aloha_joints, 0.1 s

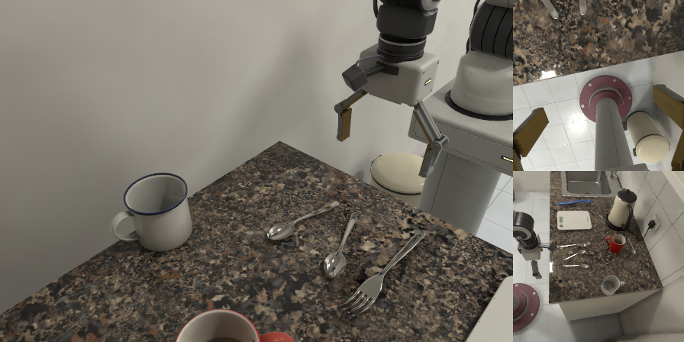R joints 3 16 117 0 47 -3, 438 -24 36, 0 0 -100, 0 -100 0, 144. Camera 976 234 444, -55 -58 -61, -70 71 -4
[0.058, 0.282, 2.038, 0.000, 0.822, -0.057, 1.00]

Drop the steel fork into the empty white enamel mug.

[0.056, 0.278, 2.034, 0.001, 0.823, -0.057, 0.72]
